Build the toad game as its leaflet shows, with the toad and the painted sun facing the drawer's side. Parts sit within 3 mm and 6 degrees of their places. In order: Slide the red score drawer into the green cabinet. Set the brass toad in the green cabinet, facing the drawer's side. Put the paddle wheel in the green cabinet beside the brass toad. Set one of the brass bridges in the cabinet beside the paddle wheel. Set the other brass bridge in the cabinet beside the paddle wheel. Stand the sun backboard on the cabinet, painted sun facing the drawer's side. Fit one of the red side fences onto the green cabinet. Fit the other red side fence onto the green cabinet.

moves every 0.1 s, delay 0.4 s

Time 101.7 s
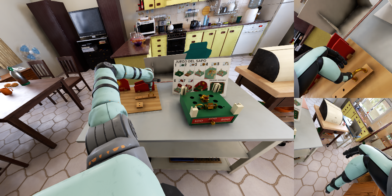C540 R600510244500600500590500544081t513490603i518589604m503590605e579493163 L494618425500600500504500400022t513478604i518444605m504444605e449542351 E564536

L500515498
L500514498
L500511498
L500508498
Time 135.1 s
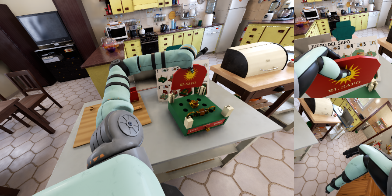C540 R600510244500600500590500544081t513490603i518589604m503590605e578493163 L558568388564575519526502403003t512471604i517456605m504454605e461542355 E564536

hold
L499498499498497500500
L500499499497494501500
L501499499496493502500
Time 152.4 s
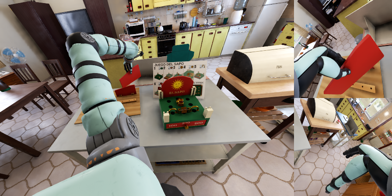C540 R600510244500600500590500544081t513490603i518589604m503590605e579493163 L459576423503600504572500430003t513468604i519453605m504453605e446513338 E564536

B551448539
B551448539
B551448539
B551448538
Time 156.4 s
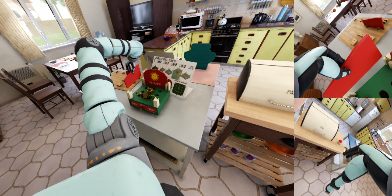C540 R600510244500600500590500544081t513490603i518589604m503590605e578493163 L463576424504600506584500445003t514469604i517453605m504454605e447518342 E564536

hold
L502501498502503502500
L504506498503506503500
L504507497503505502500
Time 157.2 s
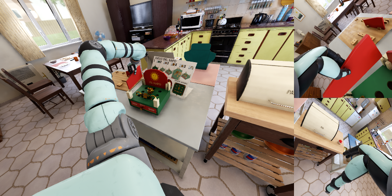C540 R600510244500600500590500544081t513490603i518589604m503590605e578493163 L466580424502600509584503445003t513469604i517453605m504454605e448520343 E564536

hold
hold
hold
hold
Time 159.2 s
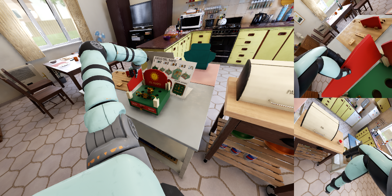C540 R600510244500600500590500544081t513490603i518589604m503590605e578493163 L466586424501599510582505443002t515468604i517453605m504454605e448522344 E564536

L500510499497500502500
L499514498
L498517498
L499517497
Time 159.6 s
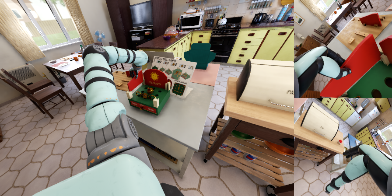C540 R600510243500600500590500544081t513490603i518589604m503590605e578493162 L467589424499600507582505443002t515468604i517453605m504454605e448525345 E564536

L499515498
L499511500
L500507500
Lt501485495m500505498
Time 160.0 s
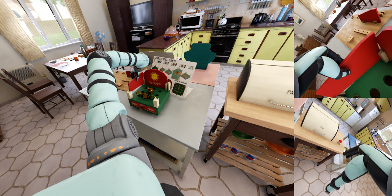C540 R600510243500600500590500544081t513490603i518589604m503590605e578493163 L467594425497600505582505443002t513469604i517453605m504454605e448530348 E564536

hold
hold
L499500498
L499496497501500499500
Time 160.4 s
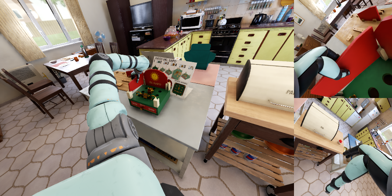C539 R600510244500600500590500544081t513490603i518589604m503590605e578493164 L467597425497600505582505443002t511469604i516453605m504454605e449532350 E564536

L498494497503500498500t502484494
L498492496505500498500
L498490495506500497500
L497491494505500496500
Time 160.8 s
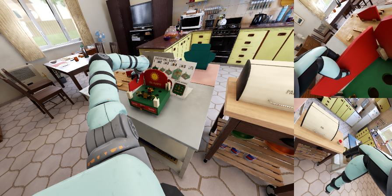C540 R600510244500600500590500544081t513490603i518589604m503590605e579493164 L467597425497600505582505443003t511469604i516453605m503454605e449532349 E564536

L498492495505500496500
L498493496505500497500
L498494497504500498500
hold
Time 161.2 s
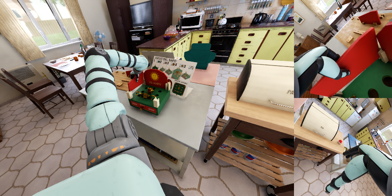C540 R600510243500600500590500544081t513490603i518589604m503590605e578493163 L467595424501599511582506443003t511469605i516453605m503454605e448525346 E564536

hold
hold
L500497500500499498500t503484494
L500497501499499497500
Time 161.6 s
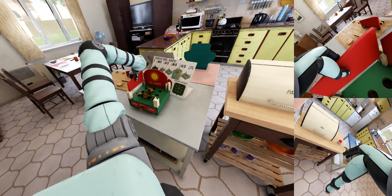C540 R600510244500600500590500544081t513490603i518589604m503590605e578493163 L466593423505598518582506443003t511469605i517453605m503454605e448519343 E564536

L500499500499500498500
L499501500
L499502499500500499500
L499503498501500499500
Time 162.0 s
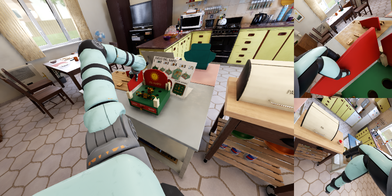C540 R600510244500600500590500544081t513490603i518589604m503590605e578493163 L466592424507598518583505444003t512469605i517453605m503454605e448520343 E564536

L499504498
L499504498501500499500
L499505497502500499500
L499506497502500499500
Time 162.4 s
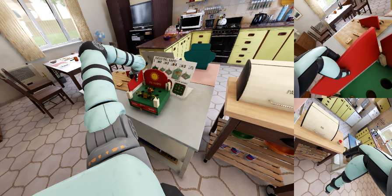C540 R600510244500600500590500544081t513490603i518589604m503590605e578493163 L466594424508598517583503444003t512469605i517453605m503454605e448520343 E564536

hold
hold
hold
L499506498t504483494
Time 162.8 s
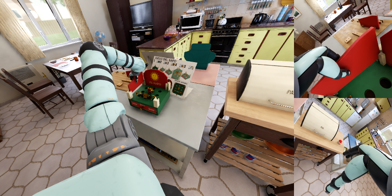C540 R600510244500600500590500544081t513490603i518589604m503590605e578493163 L466597424510598519583503444003t512469605i517453605m503454605e448521344 E564536

L499514498499500501500
L499515499
L500511499
L500505498
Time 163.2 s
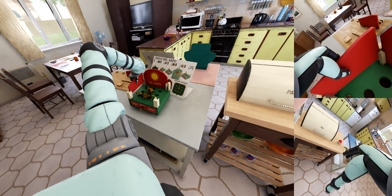C540 R600510244500600500590500544081t513490603i518589604m503590605e578493163 L466598423510597520583503444003t512469605i517453605m503454605e448521344 E564536

hold
hold
hold
hold
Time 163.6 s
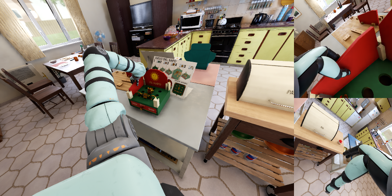C540 R600510244500600500590500544081t513490603i518589604m503590605e578493163 L466604423509598519583503444003t512469605i517453605m503454605e448525346 E564536

hold
Lt502492498i500506498m500502499
Lt501500500i500501500m500501500
Lt500501500i500499500m500499500
Lt500501500i500498500m500498500
Lt500502500i500498500m500497500
Lt500502500i500497500m500497500
Lt500508500i500492500m500492500
Lt500508500i500491500m500491500
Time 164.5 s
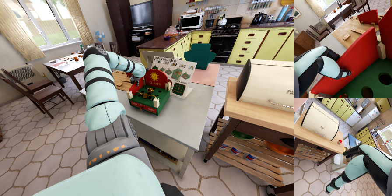C540 R600510244500600500590500544081t513490603i518589604m503590605e578493163 L466605423509598519583503444006t512471605i517452605m503452605e448525346 E564536

Li501493500
hold
hold
hold
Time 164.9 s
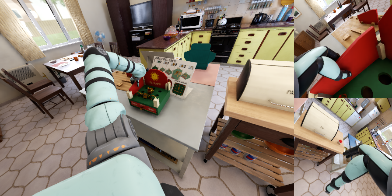C540 R600510244500600500590500544081t513490603i518589604m503590605e578493163 L466605423509598519583503444015t512475605i517447605m503447605e448525346 E564536

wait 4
L499493499
L499484499
L500472499
L500461498
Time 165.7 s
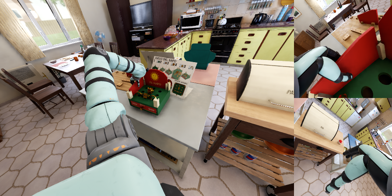C540 R600510244500600500590500544081t513490603i518589604m503590605e578493163 L466605423509598519583503444025t512480605i518442605m503442605e448525346 E564536

L497460498500502500500
L493466499499505501500
L488475501499509502500
L482482502498513502500
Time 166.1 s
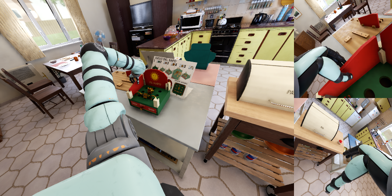C540 R600510244500600500590500544081t513490603i518589604m503590605e578493163 L466597423509598519583503444025t512480605i518442605m503442605e448522344 E564536

L478487501498516503500
L478491501498516503500
L482495500498516503500
L487498500498516503500
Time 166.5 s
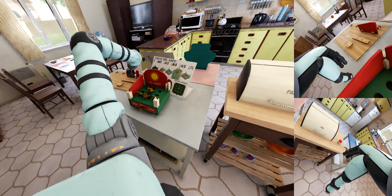C540 R600510244500600500590500544081t513490603i518589604m503590605e578493163 L461583424510598516575504433025t512480605i518442605m503442605e447512338 E564536

L487505500498517503500
L482515501498516503500
L479524501498515503500
L480530501498512503500
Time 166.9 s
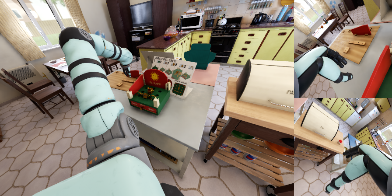C540 R600510244500600500590500544081t513490603i518589604m503590605e579493163 L454582425509599511558504419025t512480605i518442605m503442605e445510335 E564536

L484529500499509502500
L489521500500506501500
L493511499500503501500
L497503498
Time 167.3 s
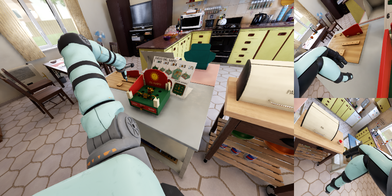C540 R600510244500600500590500544081t513490603i518589604m503590605e579493163 L446590425506600506537503407025t512480605i518442605m503442605e441513335 E564536

hold
hold
hold
B499501499
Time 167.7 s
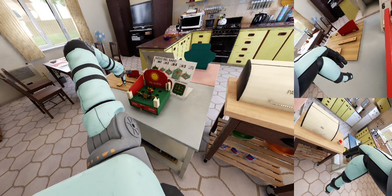C540 R600510244500600500590500544081t513490603i518589604m503590605e579493163 L442599426505600505530503405025t512480605i518442605m503442605e441517338 E564536

B496506496
B493512493
B489519489
B484525485
B481531481
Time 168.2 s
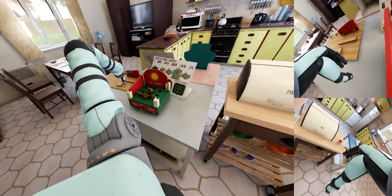C540 R600510244500600500590500544081t513490603i518589604m503590605e577493163 L442599426505600505530503405025t512480605i518442605m503442605e440518339 E564536

B478537477
B475542474
B472546472
B470550469
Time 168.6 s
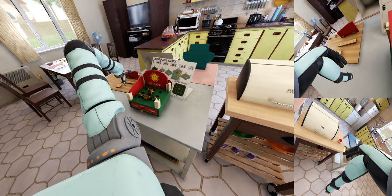C539 R600510244500600500590500544081t513490603i518589604m503590605e577493163 L442599426504600505530504405025t512480605i518442605m503442605e439518339 E564536

L499499500 B468554467
B466557465
B465559464
B465561463
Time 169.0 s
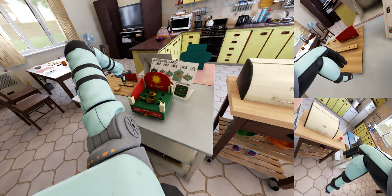C540 R600510244500600500590500544081t513490603i518589604m503590605e578493163 L442599426505600505530503405025t512480605i518442605m503442605e440518339 E564536

B464561463
B464561463
B465560463
B465559464
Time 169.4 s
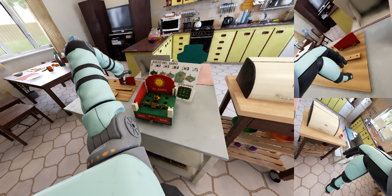C540 R600510244500600500590500544081t513490603i518589604m503590605e574493164 L442599426505600505530503405025t512480605i518442605m503442605e439518342 E564536

B466557466
B468554468
B470550469
B473546472
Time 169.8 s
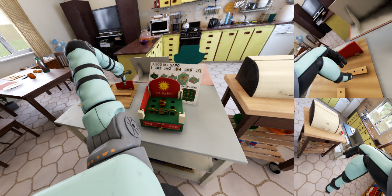C540 R600510244500600500590500544081t513490603i518589604m503590605e579493163 L443599426505600505530503405025t512480605i518442605m503442605e441518338 E564536

B476541475
B478536478
B481530481
B485525485
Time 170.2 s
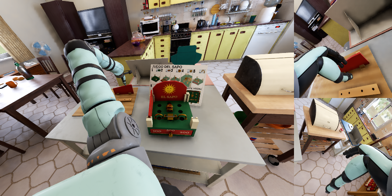C540 R601510244501600500590500544081t513490603i518589604m503590605e580493163 L443599426505600505530503405025t512480605i518442605m503442605e442518338 E564536

B489519489
B493512492
B497505496
hold
